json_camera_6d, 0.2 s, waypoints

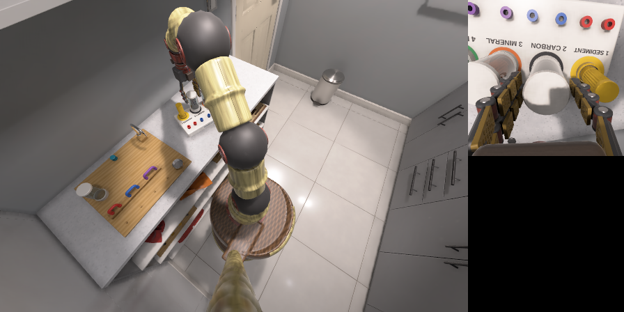R -233 -330 895, 0 45 89, -69 64 -33, 67. Base. Camera 795, 0 -45 -89
{"arm": {"position": [-0.233, -0.330, 0.895], "rotation": [0.722, 0.619, -0.311, -0.692, 0.644, -0.326], "gripper": 0.067}, "base": [0.000, 0.000, 0.000]}

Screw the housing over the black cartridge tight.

{"arm": {"position": [-0.233, -0.338, 0.879], "rotation": [0.922, 0.347, -0.174, -0.388, 0.823, -0.415], "gripper": 0.067}, "base": [0.000, 0.000, 0.000]}
